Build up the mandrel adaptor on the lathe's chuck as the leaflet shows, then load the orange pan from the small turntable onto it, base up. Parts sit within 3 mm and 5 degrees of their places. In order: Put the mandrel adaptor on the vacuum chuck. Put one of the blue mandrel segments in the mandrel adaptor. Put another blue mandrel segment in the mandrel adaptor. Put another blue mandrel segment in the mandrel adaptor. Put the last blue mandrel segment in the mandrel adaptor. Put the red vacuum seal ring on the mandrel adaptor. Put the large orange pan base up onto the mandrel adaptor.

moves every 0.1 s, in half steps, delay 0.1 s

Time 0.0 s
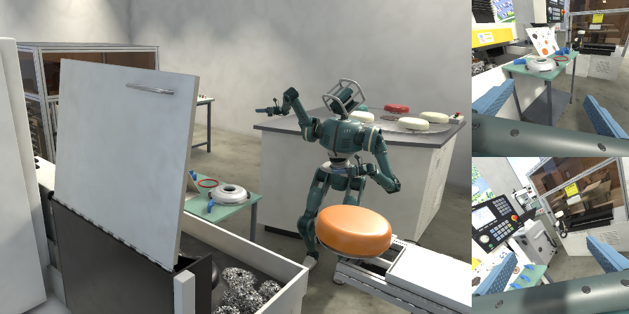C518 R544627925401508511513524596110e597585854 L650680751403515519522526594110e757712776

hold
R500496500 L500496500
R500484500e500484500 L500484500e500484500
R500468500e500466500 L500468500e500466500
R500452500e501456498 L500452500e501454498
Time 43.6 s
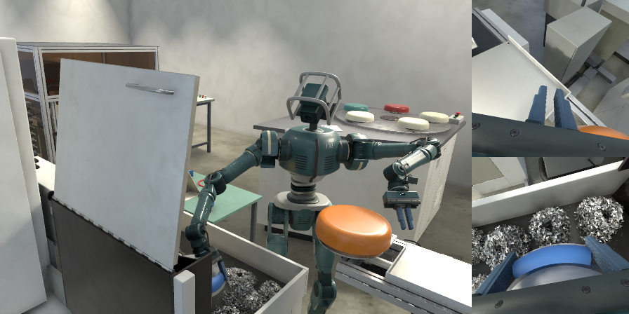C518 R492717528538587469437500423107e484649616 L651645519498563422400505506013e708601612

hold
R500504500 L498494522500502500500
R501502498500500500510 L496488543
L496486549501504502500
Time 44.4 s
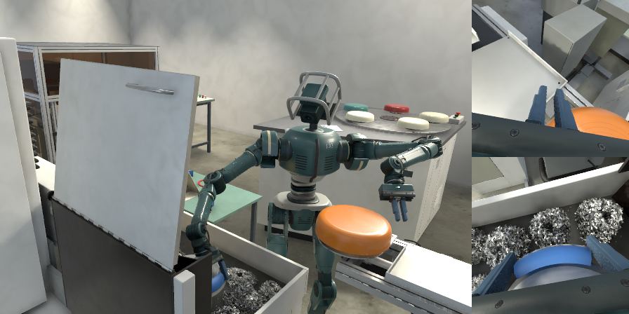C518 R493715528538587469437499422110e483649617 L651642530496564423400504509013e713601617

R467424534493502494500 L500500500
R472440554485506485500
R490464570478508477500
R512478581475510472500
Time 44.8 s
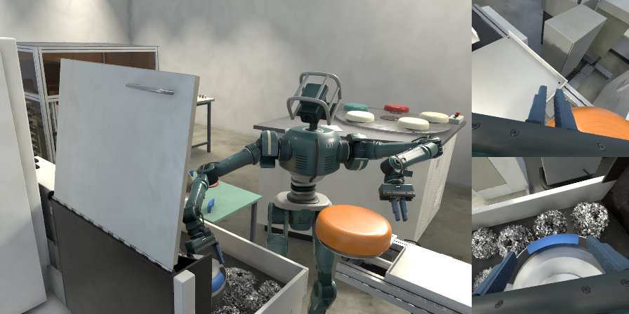C518 R487701535541583463435498424110e474643629 L651642530496564423400504509013e713601617

R536484585475510472500
R564488581475512472500
R581490567476514474500
R583494545480520482500
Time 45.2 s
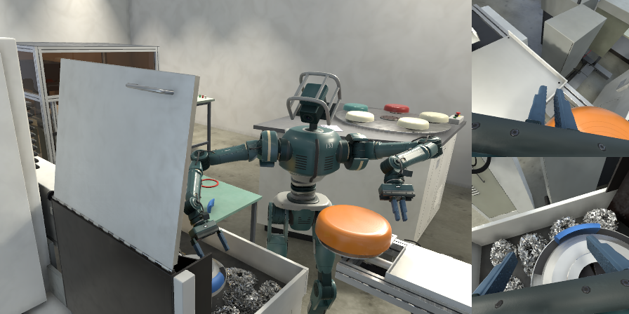C518 R494697552552566445429498430110e464633652 L651642530496564423400504509013e713601617

R576496526482522489500
R561500513488522492500
R538504507497518497500
R523502498500512500500
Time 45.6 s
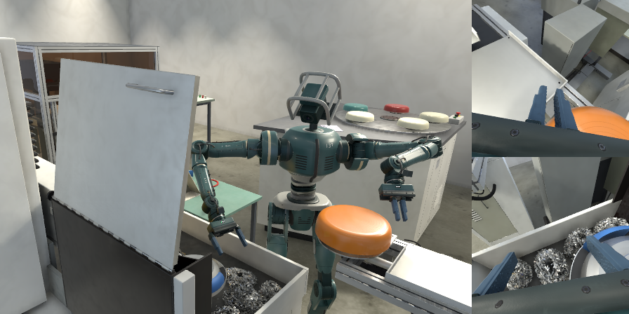C518 R510696559548553430419497442110e463626657 L651642530496564423400504509013e713600617

R517498492498510499500
R516500494500512500500
R516502496501512502500 Le501496502
R518502497501512502500
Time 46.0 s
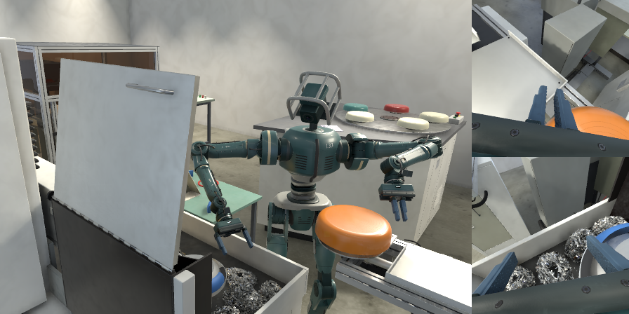C518 R513696558542552426414497449110e463626657 L651642530496564423400504509013e713600617

R525498493503516503500
R534490485508522507500
R547494482517522507500
R564482479523516507500
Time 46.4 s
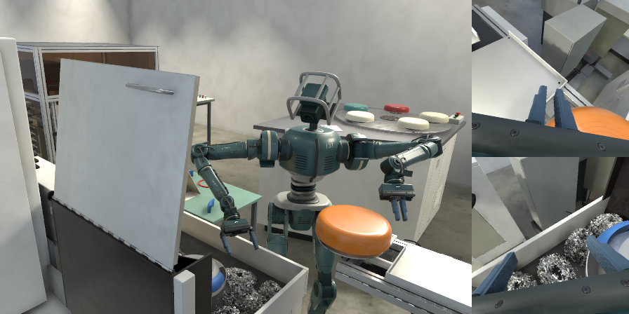C518 R518696557533554423409496458110e464630653 L651642530496564423400504509013e713600617

R572474481526508505500e517524434
R564470487522500504500e517512440
R544476492514496502500
R521486498
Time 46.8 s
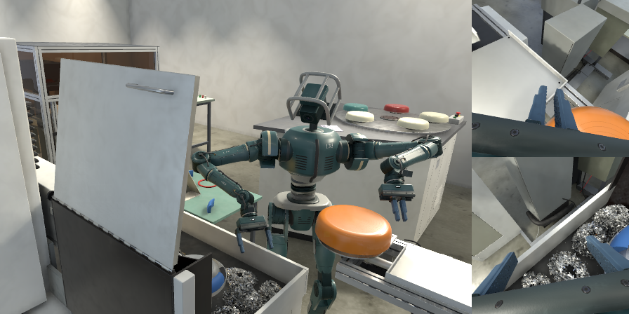C518 R532691553523569431406497465110e467634641 L651642530496564423400504509013e713600617

hold
hold
hold
B499500500
B494503498
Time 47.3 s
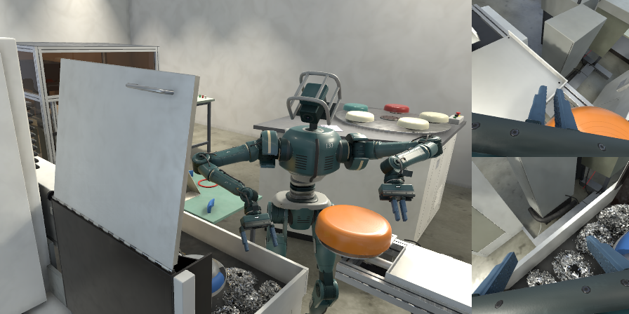C518 R535689552524570433407498464110e467635639 L651642530496564423400504509013e713600617

B484506496
B473510495
B463514493
B455518491
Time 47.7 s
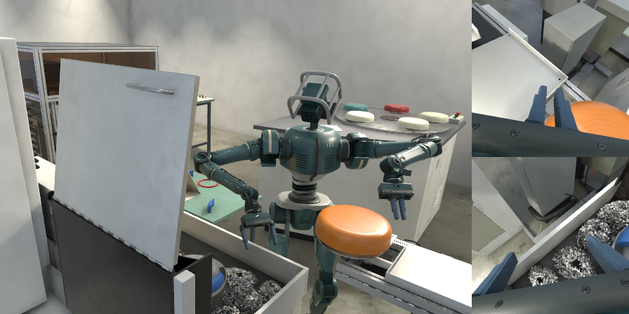C518 R535690556524571433406498465110e469635646 L651643533495564423401504509013e714600622

B448521490
B443523489
B439525488
B437525487
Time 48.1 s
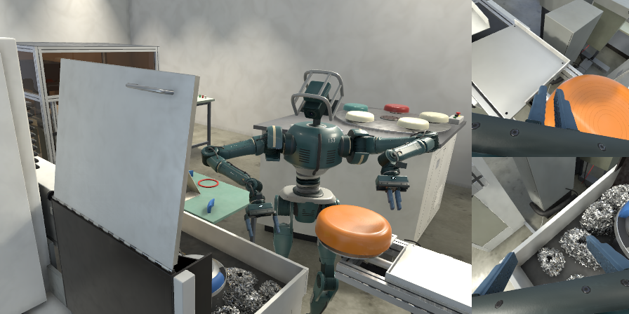C518 R541689581522570432405498468110e477635671 L656642555493564423401504512013e721600640

B436525487
B436525487
R500500500 B439525488
B444523489
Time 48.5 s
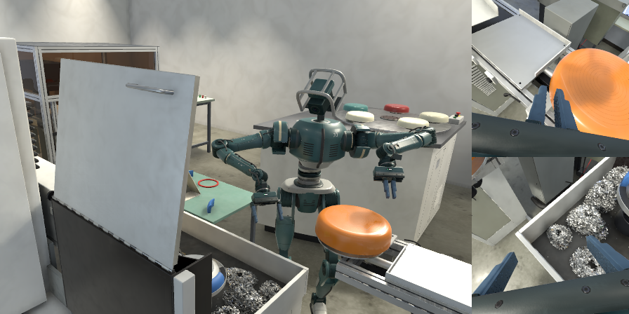C518 R548689611519570431404498471110e487635703 L662642580490564423401504516013e730600662

B450520490
B457517492
B465514493
B473510495
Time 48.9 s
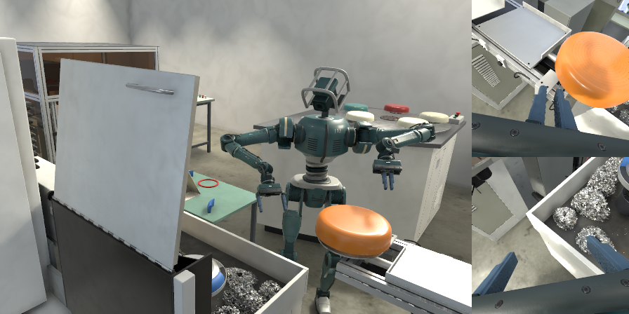C518 R555689634517570431403498474110e497635728 L668642600488564424402504519013e739600680

B484506497
B493502498
B494498495
B485493488
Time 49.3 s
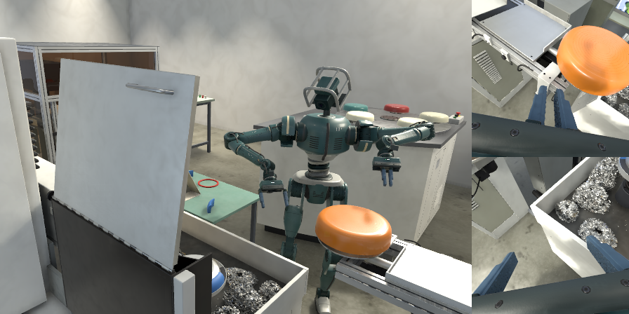C518 R557689643516570431403498475110e500635737 L670642607487564424402504520013e742600687

B473489480
B461486472
B453483466
B445480460
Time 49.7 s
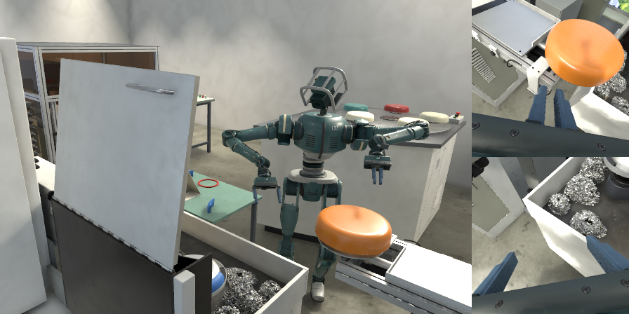C518 R548689657512570430402498480110e497635754 L659642615483564425403504525013e735600691

B440478456
B437478453
B436478452
B437478454
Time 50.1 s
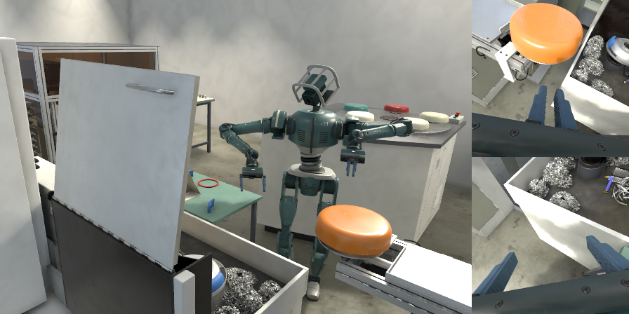C518 R530689694504570429400498493110e492635797 L635642639474564428407504537013e720600704

B439478455
B445480459
B452482464
B460485470
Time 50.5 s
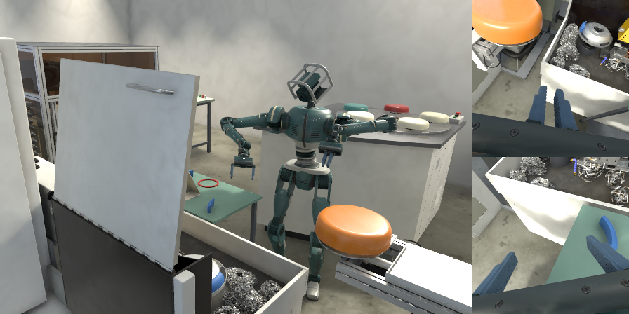C518 R517689735494570429400498506110e492635842 L613642667465564431413504549013e706600720

B469488476
B479492484
B491496493
R501502496502500501500 B499498497
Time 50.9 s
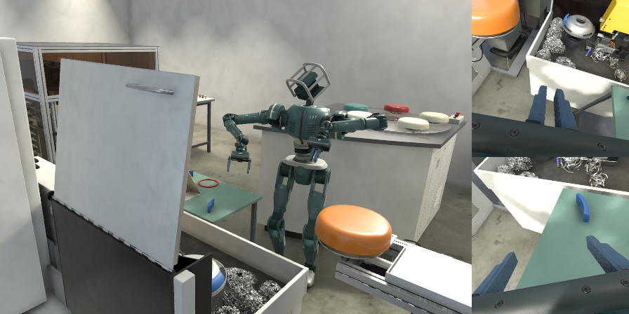C518 R512689758489570429401498513110e495635867 L603642683460563434417504555013e700600729

B503496495
B504492491
B504488487
B505484482
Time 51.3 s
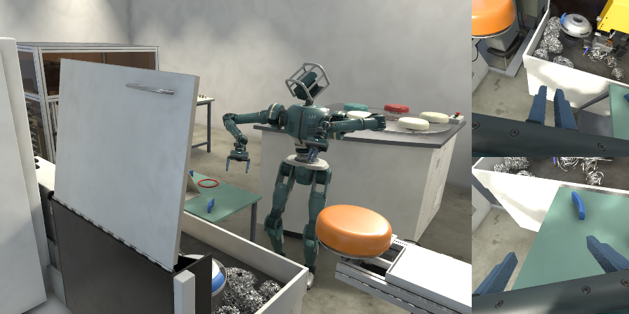C518 R510689760488571430401498515110e494635869 L599642683458564435418504557013e696600729

B507481478
B509478475
B510475472
B510471468
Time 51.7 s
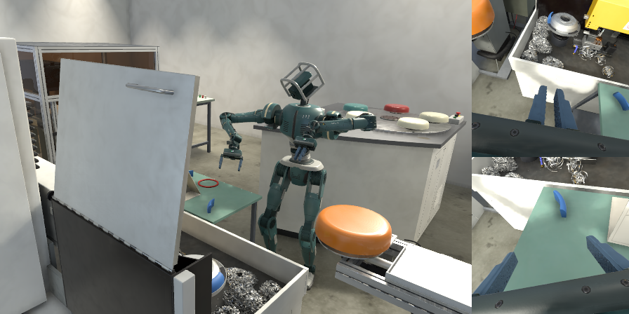C518 R497689768484571431402498521110e488635878 L582642687455564438421504562013e682600726

B511469465
B512467462
B514465460
B514462458
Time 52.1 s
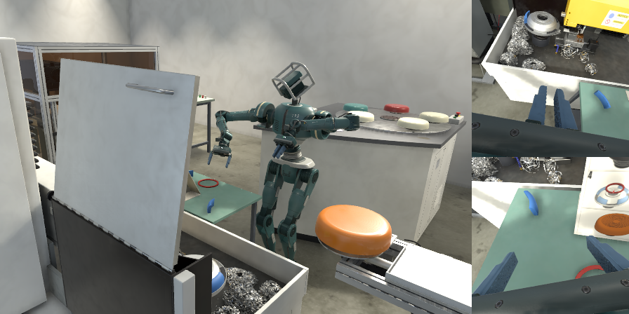C518 R478689784477571433405498531110e479635894 L554642694449564443428504569013e657600723

B514461456
B514460455
B515459454
B515459454
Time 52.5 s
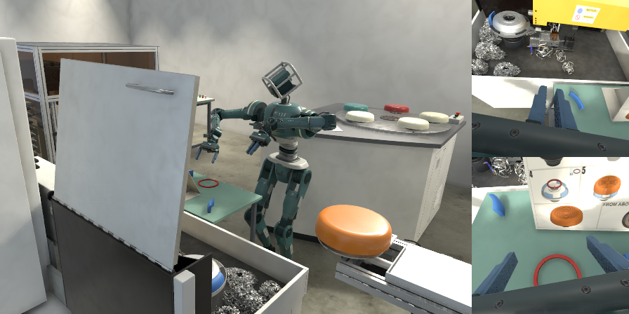C518 R455689806468571437409498542110e471635915 L519642707442564450437504578013e625600723

B515459454
B515460455
B515461455
B515461455
